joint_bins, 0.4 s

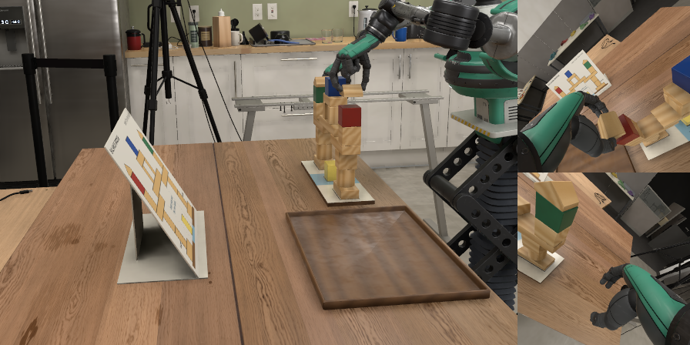R joints 70 124 -82 119 101 -34 -7, 330 -520 203, -1 0 -100, 100 0 -1, 56, tips 15 11 125, 24 82 126, 6 82 126, -10 40 66, -22 39 60. L joints 108 37 -86 128 66 -94 90, 411 31 320, 1 1 -100, -100 0 -1, 46, tips 15 -15 124, 24 -76 125, 7 -76 125, -10 -43 55, -22 -42 51. Torso joints 260. Base. Camera 817 1699 580, -9 -96 -28, -99 10 -2

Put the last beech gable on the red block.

130 130 129 128 131 126 126 148 128 128 128 128 128 128 128 128 128 128 128 128 128 128 128 133 122 118 129 126 132 137 83 128 128 128 128 128 128 128 128 128 128 128 128 128 128 128 125 128 128 128
